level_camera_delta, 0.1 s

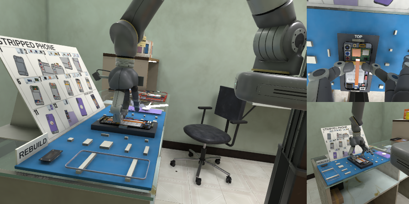R -89 203 625, 0 100 0, 11 0 99, 18, tips 0 -22 157, 30 125 157, 0 20 160, -30 124 157. Base. Camera 240, 2 21 98, 100 -10 0

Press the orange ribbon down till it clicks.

R500499500500500500502t500499500i500500500m500501500r500500501 B500500500
